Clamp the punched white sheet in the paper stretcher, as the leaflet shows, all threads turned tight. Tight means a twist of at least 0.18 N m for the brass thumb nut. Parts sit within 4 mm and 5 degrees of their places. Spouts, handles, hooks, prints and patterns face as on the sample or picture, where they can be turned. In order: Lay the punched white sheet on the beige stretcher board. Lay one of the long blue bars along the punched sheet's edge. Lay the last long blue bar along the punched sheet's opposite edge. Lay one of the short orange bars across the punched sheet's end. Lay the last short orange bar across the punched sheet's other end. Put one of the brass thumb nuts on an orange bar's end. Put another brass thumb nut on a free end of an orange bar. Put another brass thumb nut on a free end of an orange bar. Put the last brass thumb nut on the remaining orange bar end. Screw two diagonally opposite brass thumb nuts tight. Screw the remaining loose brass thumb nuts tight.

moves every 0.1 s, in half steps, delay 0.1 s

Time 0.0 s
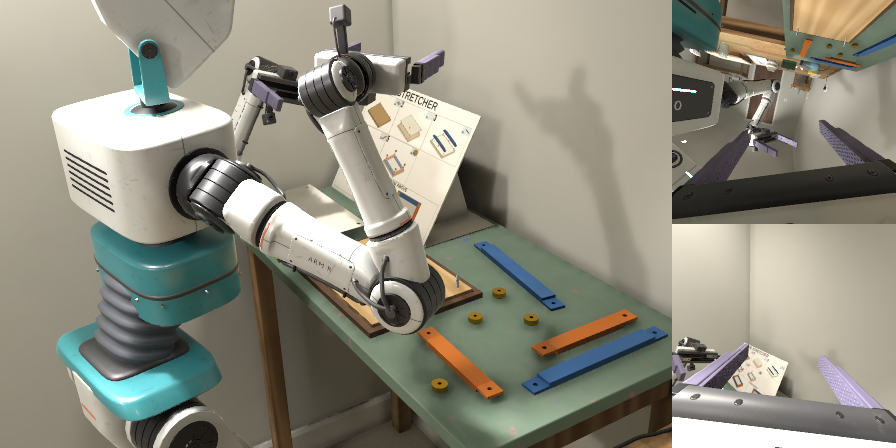C525 R522568555540507591591506460128e517633478 L483605606542507410583536542128e416662647

hold
B497500502
B488500509
B475500517
B463499525
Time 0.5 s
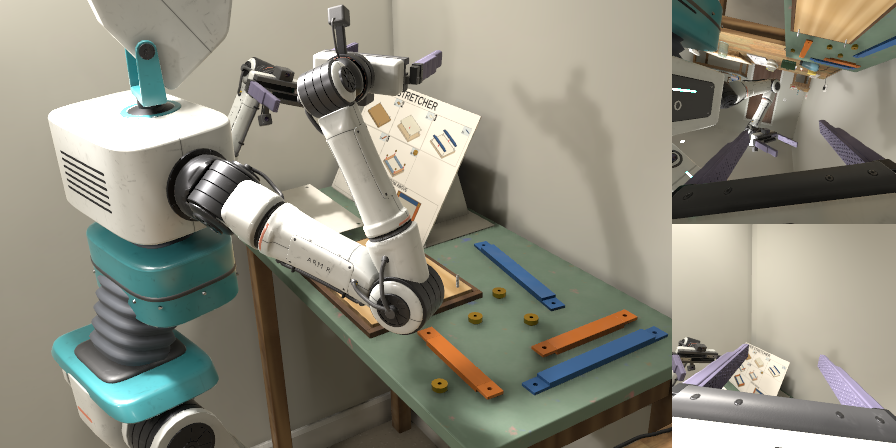C525 R518568556537507593592506462128e515633478 L478605605545507411582536544128e409662644

R495498498 B454499532
B446498537
L498500501 B441498541
B438497544
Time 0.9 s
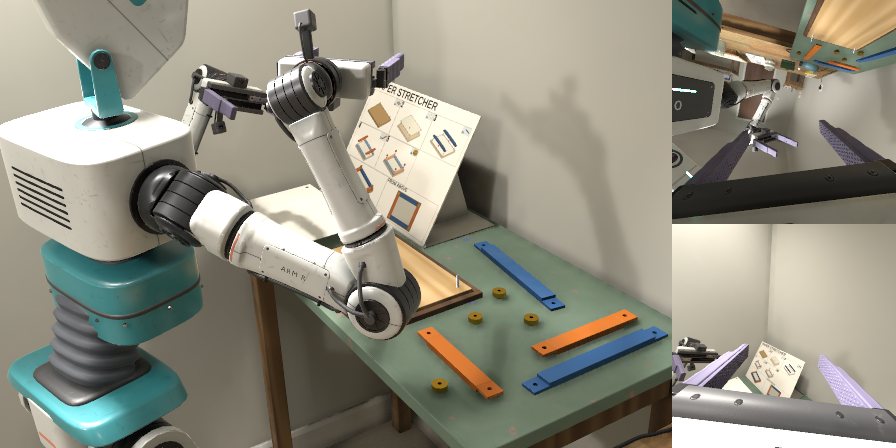C525 R500568552527507596596506473128e506633475 L455605596554507416577536553128e383662628

B437497544
B438497543
B442498540
B449498536
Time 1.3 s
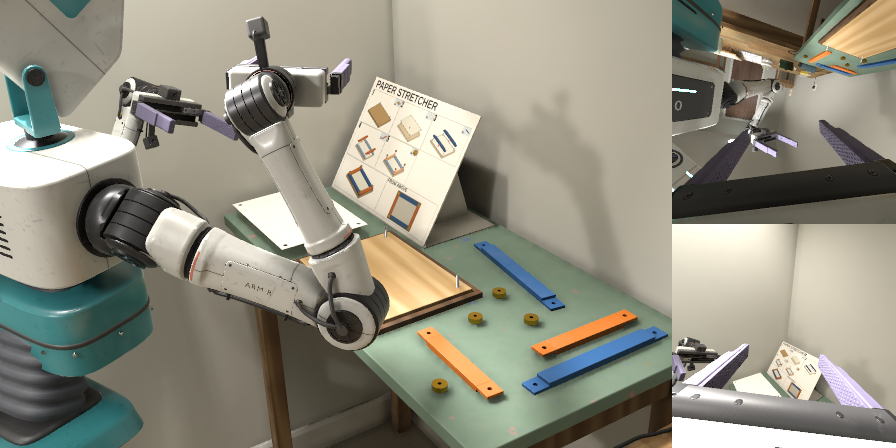C525 R479568545514507599599506486128e496633469 L429605583565507424569535563128e353662605

B458499530
B468499523
B479500515
L503500501 B490500507
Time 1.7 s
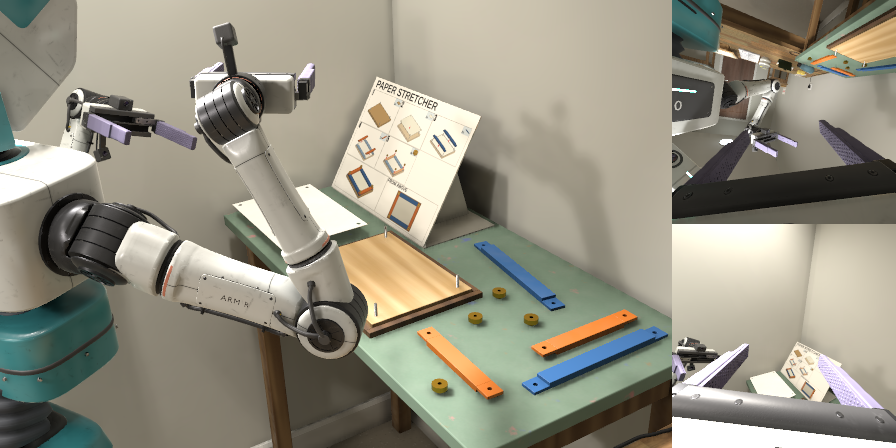C525 R469568540507507600600506493128e491633466 L415605574571507430564535568128e338662591

R503502503
hold
hold
hold
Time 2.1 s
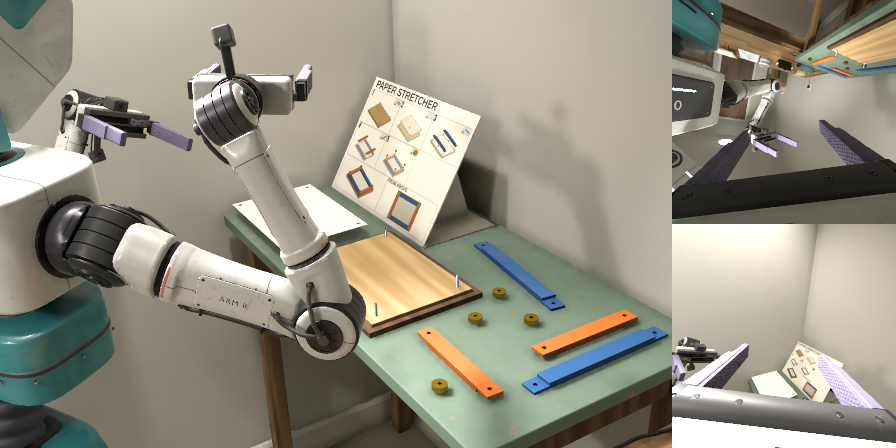C525 R469568540506507600600506493128e491633466 L415605574571507430564536568128e338662590

R511516500496500500460 L506514513493496503460
R525534502492500501460 L515532528485490507460
R542558505487502501460 L525554550474484510460
R555578506482502499460 L532570567465478514500
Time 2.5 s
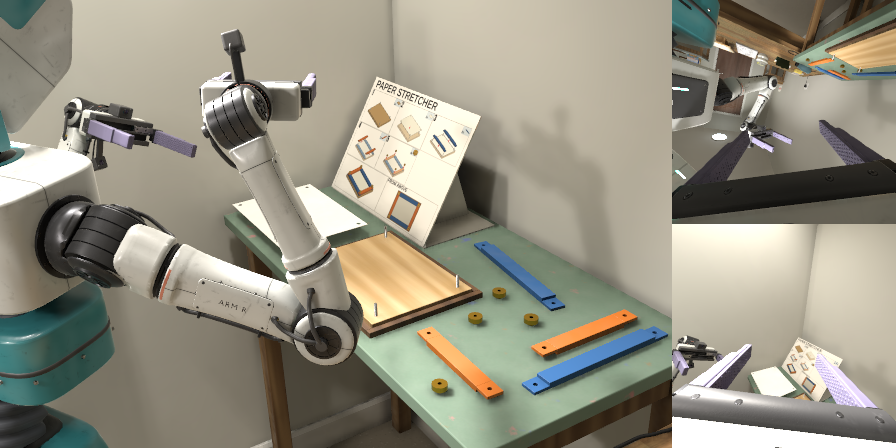C525 R474575541507512599600506492097e489639469 L418611580575502434558546567128e335666587

R562590507478502501460 L536582576459476516500e478540455
R566594505475504503460e471546484 L537586578455474518460e484536455
R568596505474504501472e471536465 L538588579455472518460e486530458
R570596504476502500500e473532470 L537588582455470518460e491524465
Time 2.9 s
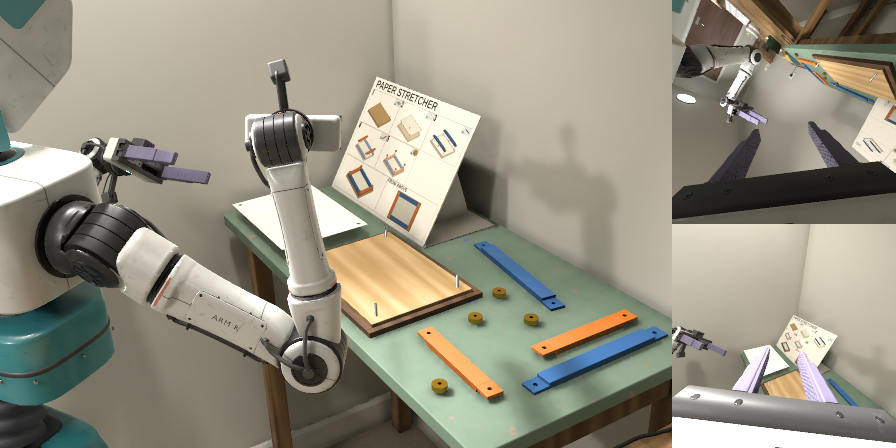C525 R488596542508529595599505490046e483650466 L426630598587493451538573556088e331673577

R569596506477502502500e476524471 L537590582454470519460e495518469
R569598506475504503500e479510459 L537592582454472520460e502512475
R569596502474504501500e485504463 L536590580456472520460
R569596502476504500500 L536592580455472518468
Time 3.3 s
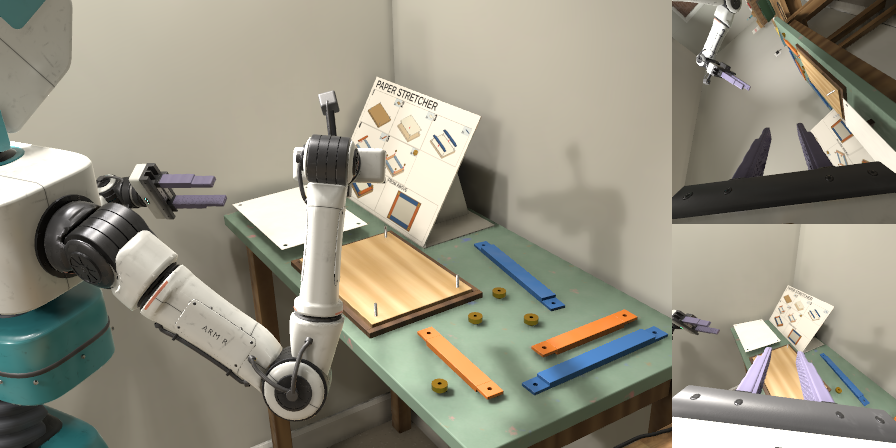C525 R504617543509547588599504488046e478654459 L434650616596492473517593532048e332676572

R568594505476504500500 L535594583455472518500
R568594505476504500500 L533592579458474519500
R569594502476504500500 L528584562469480514500
R569594502477502502500 L521576541480486509500
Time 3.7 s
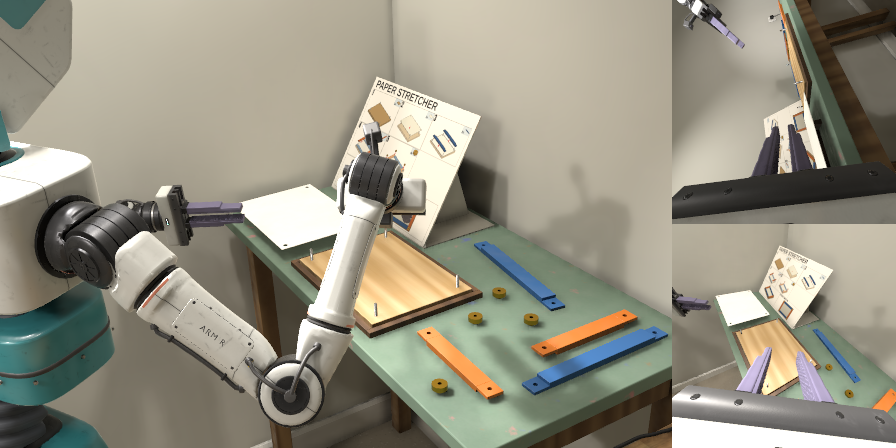C525 R519639545510562578599502485046e477653456 L441671632600498492502600504016e335675573

R564590502478502501500 L514562522491492504500
R558580502480504500500 L508546507
R545560502485504500500e510490508 L503524503
R530538499489502500500
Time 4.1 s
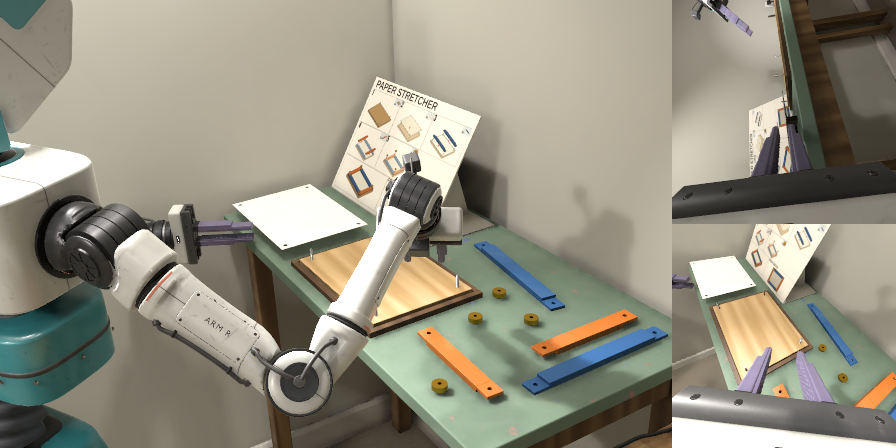C525 R531657545510573568599501484046e480650456 L443681635600499495501600500016e337674574

R515518500
hold
hold
hold
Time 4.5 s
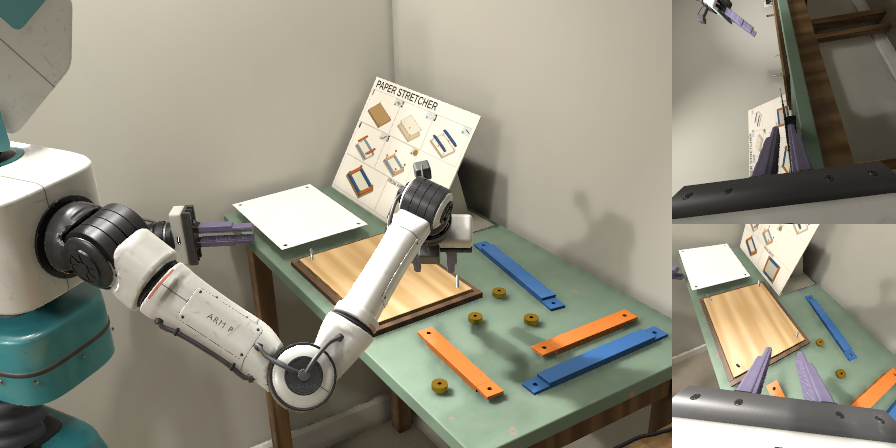C525 R533659545511574566599500484046e480649457 L443681635600500495500600500016e337674574

hold
R501500502
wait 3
L510500507
L521500513
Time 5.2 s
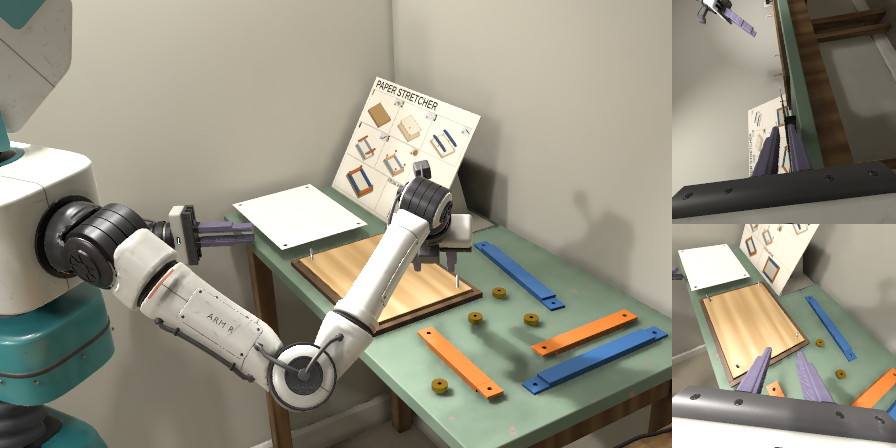C525 R533659545511574566599500484046e480649457 L443681636600500495500600500016e338673575

L529500516
L532502518
L530500517501498502500
L524500515
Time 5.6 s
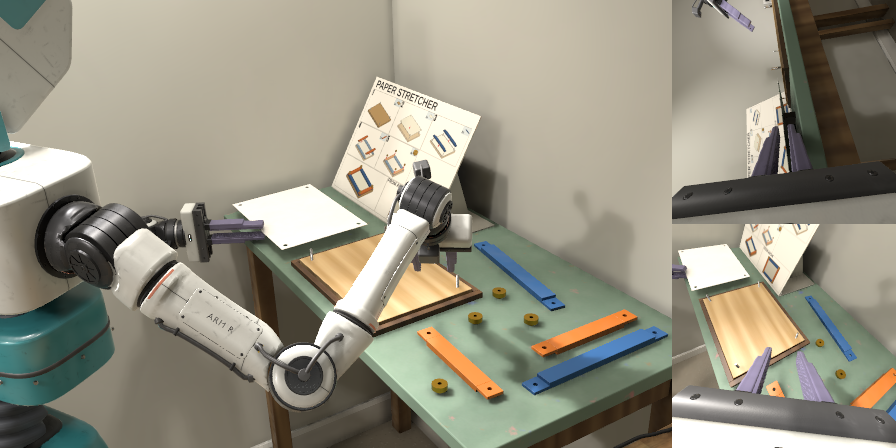C525 R533659545511574566599500484046e480649457 L450681639600500496500600500016e343667580

L513500509
hold
L500502500498500501500
L500502500498500501484
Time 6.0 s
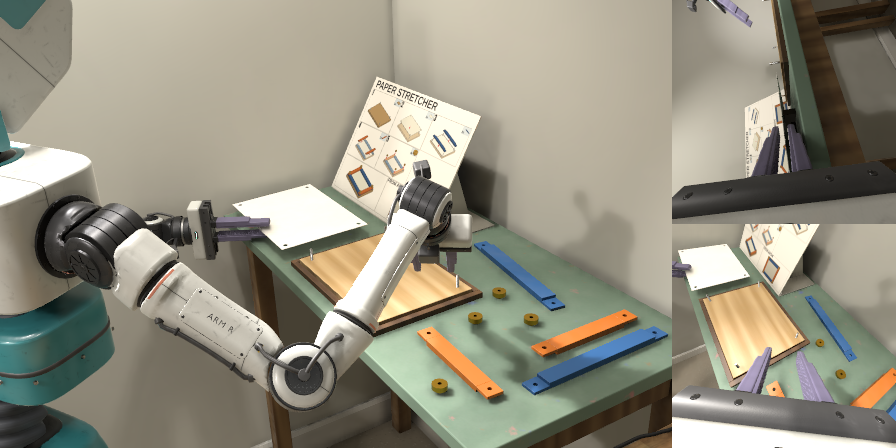C525 R533659545511574566599500484046e480649457 L452681641600500496500600500016e345666581

L500500500
hold
hold
hold
